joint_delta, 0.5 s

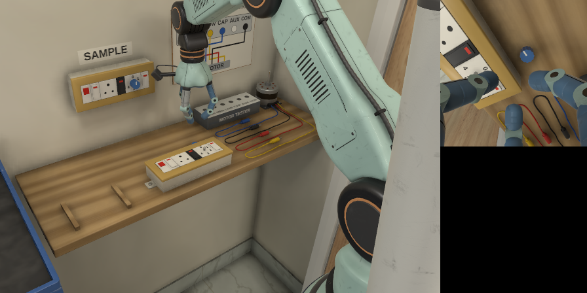R joints 23 38 74 2 64 51, 526 -226 969, -7 1 -100, 26 -97 -3, 33, tips 0 -25 146, 21 12 147, -21 12 147. Torso joints 278. Base. Camera -56 456 1470, 49 -67 -56, -79 -61 5

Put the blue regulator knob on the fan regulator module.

R505580464499461495501t500500500i500500500m499500500 B500500500
